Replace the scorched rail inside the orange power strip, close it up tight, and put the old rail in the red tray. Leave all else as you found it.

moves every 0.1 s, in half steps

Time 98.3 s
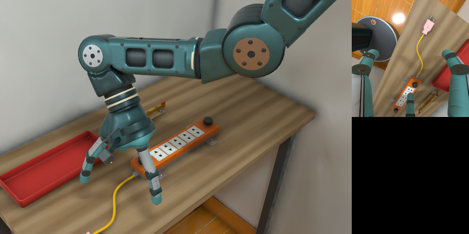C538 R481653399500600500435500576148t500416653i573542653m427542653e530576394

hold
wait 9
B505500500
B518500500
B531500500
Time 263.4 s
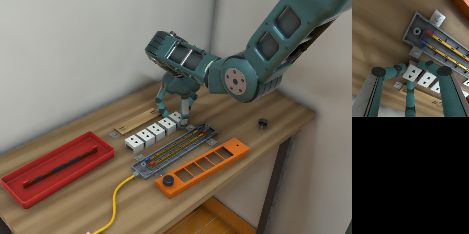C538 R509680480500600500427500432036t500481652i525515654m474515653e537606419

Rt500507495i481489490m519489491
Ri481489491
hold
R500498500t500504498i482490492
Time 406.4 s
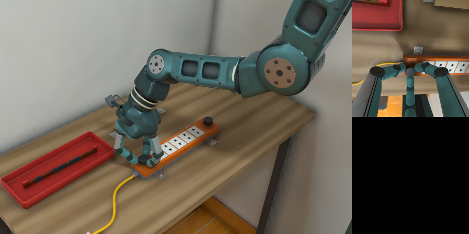C538 R487674432510599504592489538026t500479652i518510652m481511652e547589401

R500500500500376500500t500499500m499501500
R500500500500378500500t500498500m499501500
R500500500500378498500
R500500500500378498500
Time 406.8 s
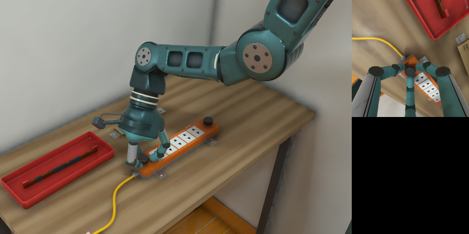C538 R487674433503599511531489594029t500477652i520512652m480511652e538586407

R500498500498378499500
R502498500498378499500
R500498500500378500500
R502500500500380500500
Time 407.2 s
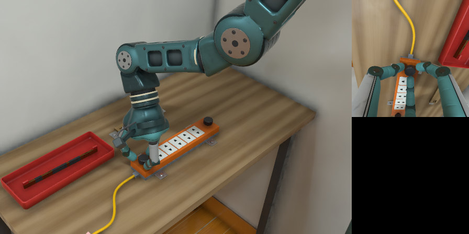C538 R487674433494599509449489585030t500476652i520512652m480512652e530582411

R500500500500380500500
R500500500500378498500
R498500500500378500500
R500500500500378500500
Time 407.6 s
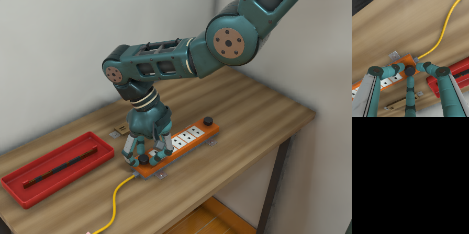C538 R487674433489599501402489517030t500476652i520512652m480512652e526581409

R502500500502378500500
R502500501502378500500
R500500502500378500500
R498500500500380500500
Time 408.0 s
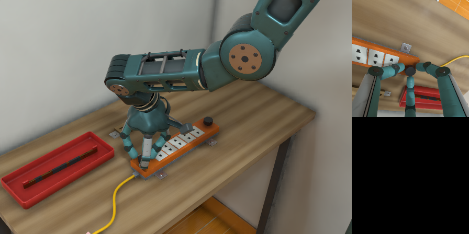C538 R487674433492599493423489437030t500476652i520512652m480512652e533585403

R500500500500380500500
R500500500500378500500
R500500500500378502500
R500500500500380502500
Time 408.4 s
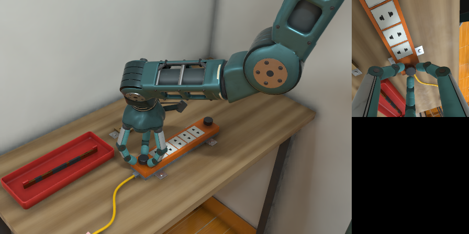C538 R487674433500599489497489401030t500476652i520512652m480512652e542588398

R500500498500384502500
R500500500502396501500
R500500500502406501500
R500500502500420500500
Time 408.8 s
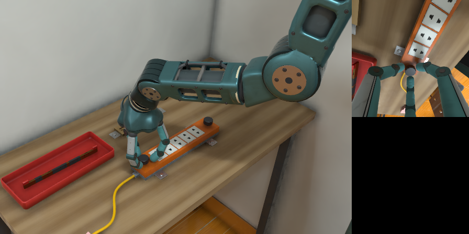C538 R487674432507599492566489425030t500476652i520512652m480512652e549589396

R499498502500450502500
hold
R500500500500496500500
hold
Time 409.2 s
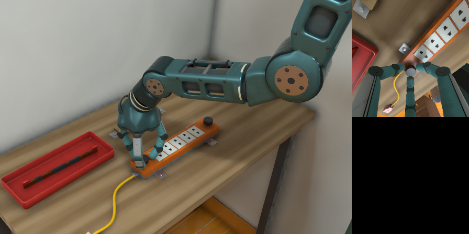C538 R487674433508600494581490442030t500476652i520512652m480512652e550589396

hold
hold
Rt500499500
R502500500500502500500t500503500i497498500m504498500
R502500500500504500500
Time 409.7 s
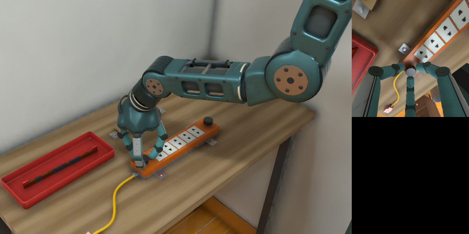C538 R487674433508599494580490441028t500477652i519511652m481511652e550589397

R502500500500510500500i497498500
R500500500500518500500t500503500i496498500m504498500
R500500500500544500500t500503500
R500500500500570500500t500503501i497498500m500500501
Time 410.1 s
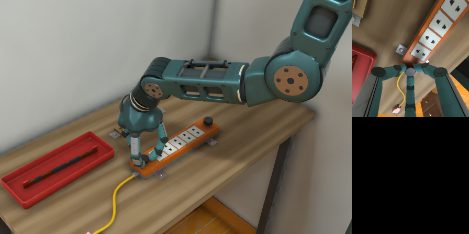C538 R487674433507599492566490425021t500481652i516509653m484509653e550589396

R500502500500590500500t500499501i499500500m501499500
R500502500500606500500t500504498i493496497m508495496
R500500500500618500500t500511494i486492492m516491491
R500500500500622500500t500516492i480489488m521488487
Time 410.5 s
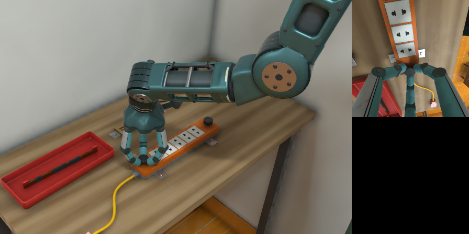C538 R488674432499599489497489401019t500481652i514508652m485509652e544588398

R500498500500624500500
R500498500500624500500
R500498500500622498500i482490489
R500498500498622499500
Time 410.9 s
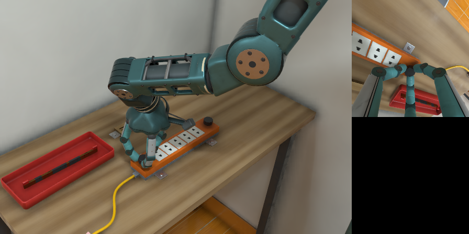C538 R487674432492599494423490438018t500482652i514508652m485509652e534585402

R500498500498622500500
R500498500500622500500
R500498500500622500500
R500498500498622500500
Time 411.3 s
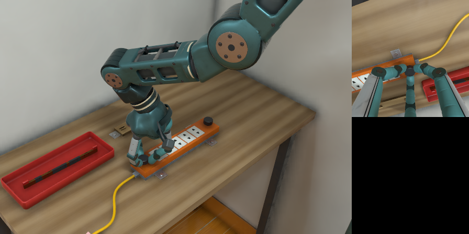C538 R487674432490599503402489517018t500482652i514508652m485509652e527582407

R500498500498624500500
R500498500498624500500
R500498500499624502500
R500498500499624502500
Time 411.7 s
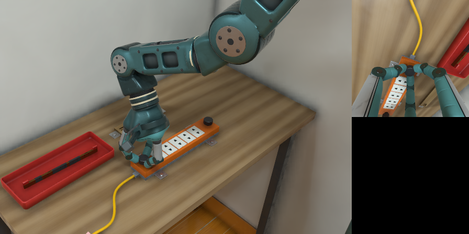C538 R487674433495599509449489585018t500482652i514508652m485508652e528582411

R498498499500622502500
R498498499500622502500
R498498500500624502500
R498498500500624502500
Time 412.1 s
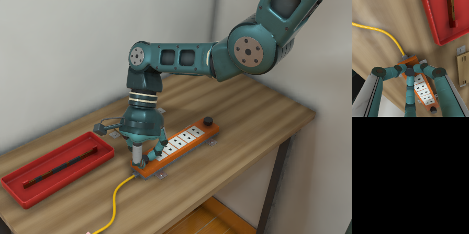C538 R487674433505599510531489594018t500482652i514508652m485508652e536585409

R498498500501624504500m519488488
R498498500501624504500m519488488
R498498500501622504500i483490490m519487488
R498498500502620501500m519487488
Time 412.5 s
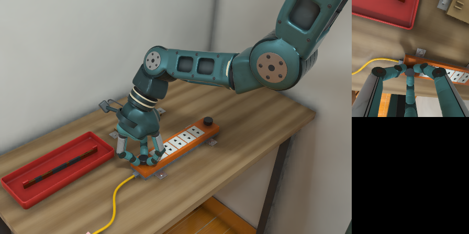C538 R488674433511599503591489539018t500482652i514508652m485508652e545588402

R498498500502616501500m519487488
R498498500503604503500t500515492m518487488
R498498500503594503500m518487488
R498498500503574503500i483489489m518487488
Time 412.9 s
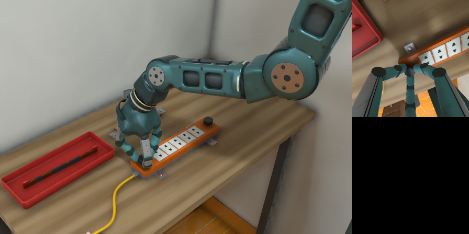C538 R488674433511599496595489470018t500482651i514508652m485508652e550589398

R496498501502542501500m518487488
Rm518487488
Ri483489490m518487488
Ri483489490m518487488
R496498501500496502500t500508496i490494495m511492494
